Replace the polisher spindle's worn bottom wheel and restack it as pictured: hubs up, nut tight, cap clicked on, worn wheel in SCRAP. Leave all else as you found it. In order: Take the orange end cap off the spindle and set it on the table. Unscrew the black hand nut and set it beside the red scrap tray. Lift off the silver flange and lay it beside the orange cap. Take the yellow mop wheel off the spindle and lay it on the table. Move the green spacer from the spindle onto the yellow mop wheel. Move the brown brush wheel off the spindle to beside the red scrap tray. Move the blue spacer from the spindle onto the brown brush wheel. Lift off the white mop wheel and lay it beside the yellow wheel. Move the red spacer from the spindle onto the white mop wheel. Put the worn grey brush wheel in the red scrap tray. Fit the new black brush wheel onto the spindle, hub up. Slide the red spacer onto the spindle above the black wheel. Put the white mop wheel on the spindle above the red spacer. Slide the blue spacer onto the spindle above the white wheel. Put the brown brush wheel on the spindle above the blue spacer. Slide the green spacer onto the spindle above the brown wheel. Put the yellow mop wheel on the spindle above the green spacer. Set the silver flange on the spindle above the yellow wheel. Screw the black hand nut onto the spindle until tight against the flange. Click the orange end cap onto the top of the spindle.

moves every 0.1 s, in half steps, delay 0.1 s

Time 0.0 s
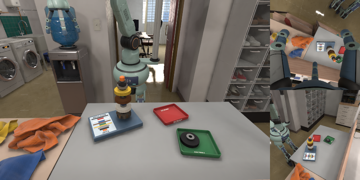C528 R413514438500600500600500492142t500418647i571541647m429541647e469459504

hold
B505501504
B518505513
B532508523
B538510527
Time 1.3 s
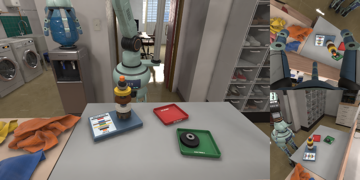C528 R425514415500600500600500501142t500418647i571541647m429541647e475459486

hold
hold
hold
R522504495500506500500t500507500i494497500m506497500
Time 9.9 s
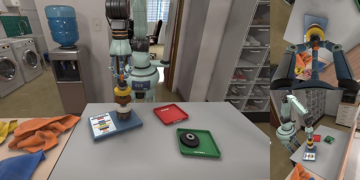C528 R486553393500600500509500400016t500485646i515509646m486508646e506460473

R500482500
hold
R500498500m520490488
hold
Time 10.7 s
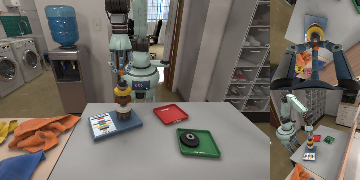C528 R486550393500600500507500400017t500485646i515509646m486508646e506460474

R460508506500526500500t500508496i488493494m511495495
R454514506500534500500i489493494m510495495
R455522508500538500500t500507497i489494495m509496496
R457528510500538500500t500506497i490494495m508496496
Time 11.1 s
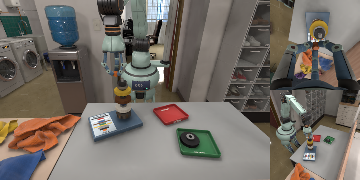C528 R478552394500600500490500401017t500485646i515509647m485509646e503461473

R459534512500538500500
R461536511500538500500
R465538513500538500500i491495495
R468542515500538500500t500506498m507497497
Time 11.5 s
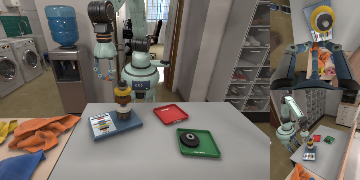C528 R468560397500600500458500409018t500484646i516509647m485509646e499463471

R468546515500538500500
R468548517500538500500i491495496
R472550516500538500500
R474552516500538502500
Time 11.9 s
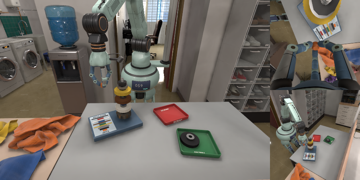C528 R462568400501600500437501423018t500484647i516509647m485509646e496465469

R474552516500538502500
R472552516498538500500
R472554516498538500500
R474554516500538500500
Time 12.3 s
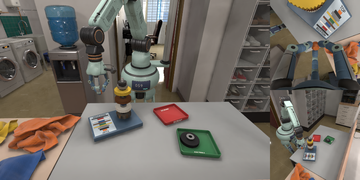C528 R456580404500600500417500444018t500484647i516509647m485509646e492468466

R474552516500536500500
R474552518500536500500
R474554518500538500500
R474554516500538500500
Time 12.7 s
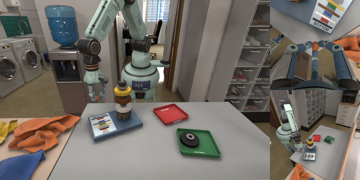C528 R451592407500600500405500469018t500484647i516509647m485509646e487472462

R474554516500538500500
R474556516500536502500
R480560513500528502500
R487562508500520500500
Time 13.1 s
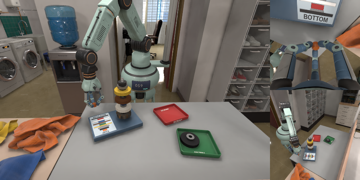C528 R445604411500600500400500498018t500484647i516509647m485509646e481478459

R492548503
R498530502
R500514502
hold
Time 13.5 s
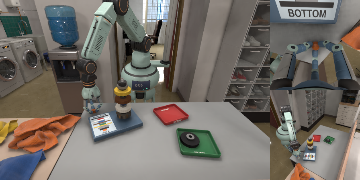C528 R443614412500600500400500506018t500484647i516509647m485509646e478484455

hold
Rt500503499i495498498m504498498
Rt500499500i499500500m500499500
Rt500498500i502501500m498501500
Rt500496500i504502500m496502500
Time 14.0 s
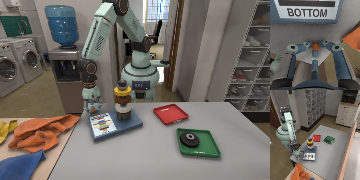C528 R443614412500600500400500506019t500484647i516509647m485509646e478484455

Rt500489500i509505500m491506500
Rt500486500i511506500m488507501
Ri508505500m492505501
Rm496502500
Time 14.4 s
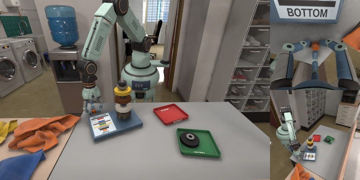C528 R443615412500600500400500506042t500471647i525515647m475515647e477484455

Ri501501500
hold
R502486500500502500500
R502462498500504500500
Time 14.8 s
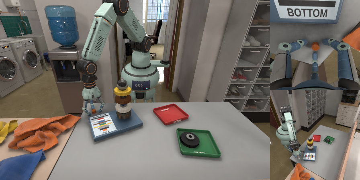C528 R443614412500600500400500506048t500468647i528516647m473516646e477484455

R508446497500510500500
R517438494500522500500
R523436491500532500500
R527438488500536500500
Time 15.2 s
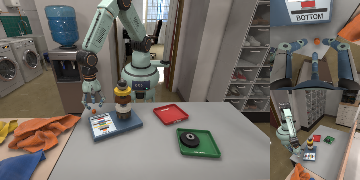C528 R446603411500600500402500519048t500468647i528516647m473516646e481478459

R529442488500538500500
R529442488500540500500
R527442488500538498500
R527442488502538498500
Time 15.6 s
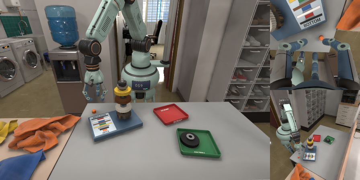C528 R452590408499600499411500546048t500468647i528516647m473516646e488471464

R529442488502538500500
R531444488500538500500
R533446487500538498500
R532446485500538498500
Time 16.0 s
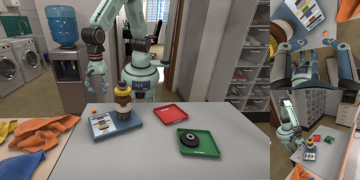C528 R458577406500600500428500569048t500468647i528516647m473516646e493466468

R534450483500538500500
R536452485500538500500
R538452485500538500500
R538456483500538498500
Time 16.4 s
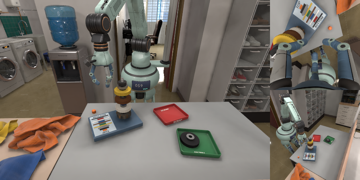C528 R467565402499600500454500589048t500468647i528516647m473516646e499462473

R542458480500538498500
R544462482502538500500
R548462479502538500500
R550464479500540498500
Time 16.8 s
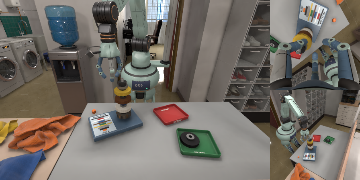C528 R476556398500600500481500598048t500468647i528516647m473516646e503460474

R546472479500536498500
R542480482500532500500
R532498485500524500500
R519518493500512500500
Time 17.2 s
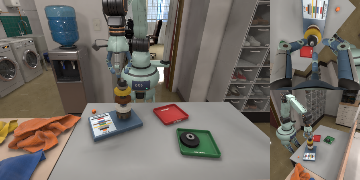C528 R484551394499600500503500600048t500468647i528516647m473516646e505460474

R508524497500504498500
R502514498500502498500
hold
hold
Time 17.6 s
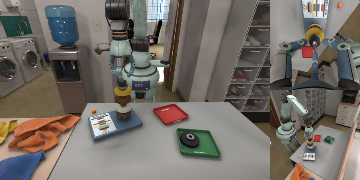C528 R486555393500600500507500600048t500468647i528516647m473516646e505461472

hold
R500514500
R500530500
R500534500
R500528500
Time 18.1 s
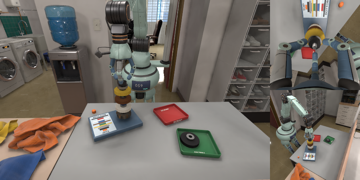C528 R486559393500600500507500600048t500468647i528516647m473516646e505462471

R500516500
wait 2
R500500500
Rt500505500i495497500m504498500
hold
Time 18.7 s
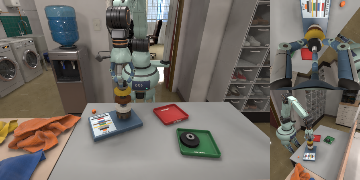C528 R486562393500600500507500600048t500468647i528516647m473516646e505462470

Rt500505500i495497500m504498500
Rt500505500i495497500m504498500
Rt500505500i495497500m504498500
Rt500501500i495497500m500499500
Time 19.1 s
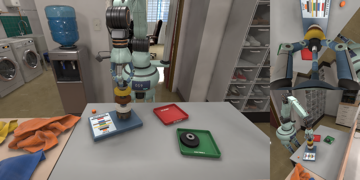C528 R486562393500600500507500600035t500474647i521513647m477513647e505462470

Rt500506497i492495496m507495497
Rt500519492i478487487m522487488
Rt500524488i472484481m529484482
Rm527484484
R500498500500498500500t500524488i472483481m527483483
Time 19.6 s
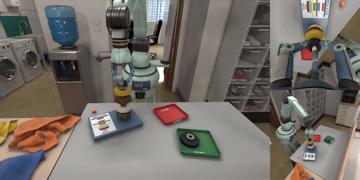C528 R486562393500600500507500600031t500476646i519512646m480513646e505462470

R500498500500488500500
R500498500500478500500t500522489i473483482
R500498500500464500500i474483483m526484484
R502498500500448502500t500525487i472480480m530483481
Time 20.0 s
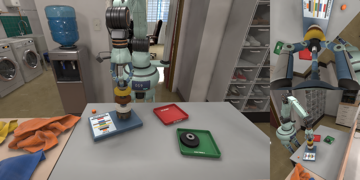C528 R486562393500600500495500600030t500477646i517513646m478511646e505463470

R502498500500424502500t500528485i471477477m535484477
R504498501500402500500t500530482i471474473m540484472
R504498501500394500500
R504498501500392500500i471474473m539483473
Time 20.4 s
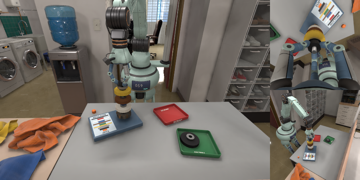C528 R486562393500600500440500580030t500477646i516513646m478511646e505463470

R502498502500390500500t500530483i469475473m537481474
R500498502500390500500
R500498502500392500500i466476472m534479475
R500498502500392500500
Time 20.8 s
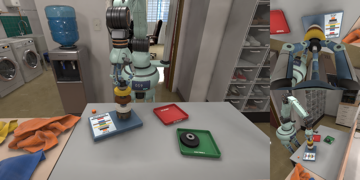C528 R486562393500600500401500510030t500477646i519511646m481513645e505463470

R500498502500394500500
R500498502500394500500
R500498502500392500500
R500500502500394500500
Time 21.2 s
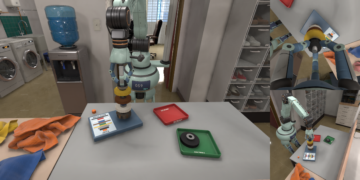C528 R486562393500600500423500436030t500477646i519512646m481513645e505463470

R500500502498392502500
R500500502498392502500
R498500502500390500500
R498500502500392500500
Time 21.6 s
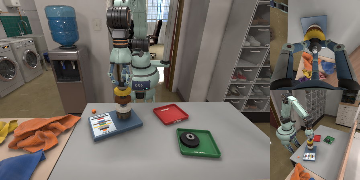C528 R486562393500600499493499400030t500477646i519512646m480513646e505462470

R498500502500392502500
R498500502500394502500
R498500502500394500500
R498500500500392500500
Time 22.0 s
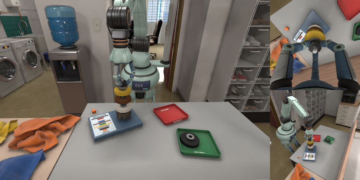C528 R486562393500600500567500426030t500477646i519512646m480513646e505462470

R498500500500392502500
R498500500498392502500m534478474
R498500500500394500500
R498500500500392500500
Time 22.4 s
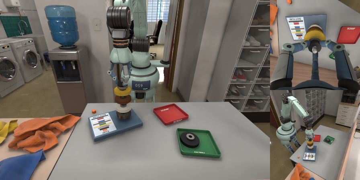C528 R486562393500600500600500497030t500477646i518512646m480513646e505462470

R498500500500392500500
R498500500498392500500
R498500500498392500500
R498500500500400500500
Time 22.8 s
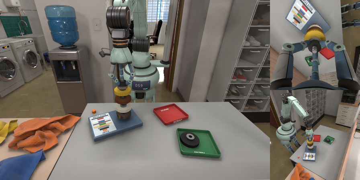C528 R486562393500600500571500571030t500477646i518512646m480512646e505462470

R500500500500438500500
R500500500500478500500i467475472
Rt500528485i469476475m531480477
Rt500522489i476479482m525483484
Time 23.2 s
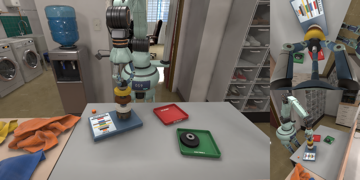C528 R486562393500600500540500592030t500477646i518512646m480512646e505462470

Rt500517493i481485488m519487490
Rt500506498i493494497m507495497
Rt500499500i500501500m500501500
R500502498t500498500i502502500m498502500
Rt500496500i504502500m497502500
Rt500494500i507503500m495502500
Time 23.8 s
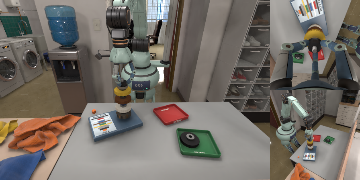C528 R486562393500600500540500592037t500473646i521514647m477514646e505462470

Rt500496500i507503500m495502500
Ri504502500m497501500
R500500500500502500500i501500500
R500498500500516500500
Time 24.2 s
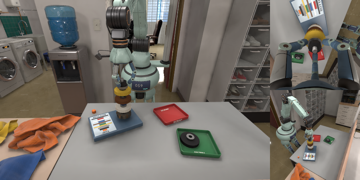C528 R486562393500600500540500591046t500469646i527516647m473516646e505463470

R500496500500534500500
R500496500500566500500
R500498500500594500500
R500500500500608500500
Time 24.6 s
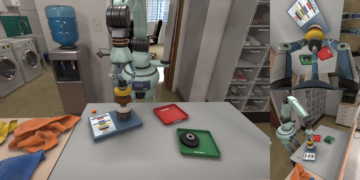C528 R486561393500600500577500564046t500469646i527516647m473516646e505462470

R500500500500612500500
R500500500500610500500
R500500500500610498500
R500500500500612498500
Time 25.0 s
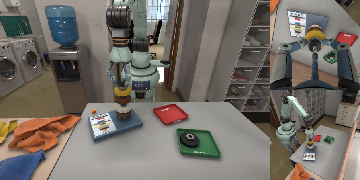C528 R486562393500600500600500496046t500469646i527516647m473516646e505462470

R500500500502610500500
R500500500502612500500
R500500500500612500500
R500500500500612498500
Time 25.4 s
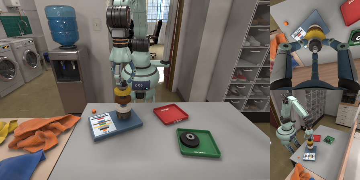C528 R486561393500600500565500424046t500469646i527516647m473516646e505462470

R500500500500612498500
R500500500500610500500
R500500500500610500500
R500500500500610500500
